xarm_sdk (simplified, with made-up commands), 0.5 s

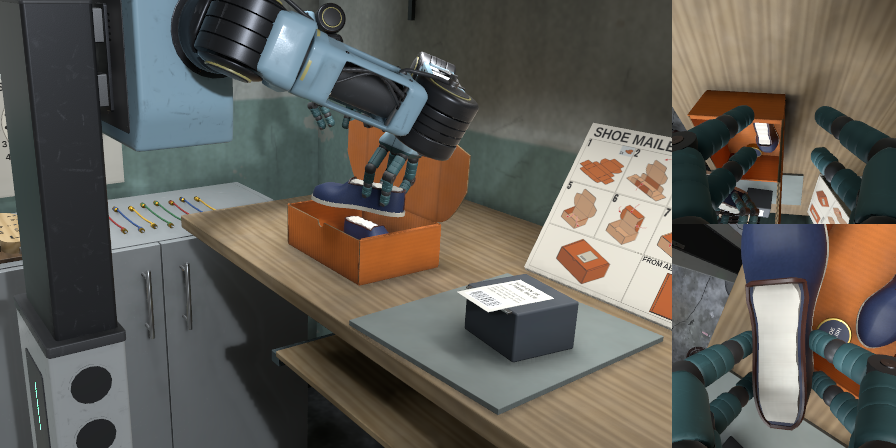R 430 -49 1024, -36 10 -93, 84 48 -27, 33, tips 18 -24 130, 19 24 130, -19 28 131, -19 -25 130. L 568 298 1088, -6 -31 -95, 100 -1 -6, 44, tips 19 30 131, 19 -30 131, -19 -30 131, -19 30 131. Base. Camera -338 -1060 1376, 53 79 -31, 83 -55 1
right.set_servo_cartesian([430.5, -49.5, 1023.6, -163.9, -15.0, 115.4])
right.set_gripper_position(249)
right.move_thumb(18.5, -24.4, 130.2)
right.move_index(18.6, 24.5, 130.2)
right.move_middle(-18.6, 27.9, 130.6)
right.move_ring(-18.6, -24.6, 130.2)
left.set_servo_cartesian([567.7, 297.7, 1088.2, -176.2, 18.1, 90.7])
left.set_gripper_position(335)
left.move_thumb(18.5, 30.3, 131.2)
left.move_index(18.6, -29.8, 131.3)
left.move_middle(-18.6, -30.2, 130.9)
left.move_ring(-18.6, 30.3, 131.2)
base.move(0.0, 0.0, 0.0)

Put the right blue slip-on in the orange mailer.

right.set_servo_cartesian([424.8, 29.4, 1003.1, -159.3, -11.2, 84.7])
right.set_gripper_position(139)
right.move_thumb(18.5, -13.1, 127.0)
right.move_index(18.6, 6.4, 124.2)
right.move_middle(-18.6, 6.9, 124.8)
right.move_ring(-18.6, -5.8, 123.9)
left.set_servo_cartesian([567.7, 298.2, 1088.0, -176.2, 18.1, 90.8])
left.move_index(18.6, -29.9, 131.3)
left.move_middle(-18.6, -30.3, 130.9)
left.move_ring(-18.6, 31.0, 131.0)
base.move(-0.1, 0.1, 0.0)
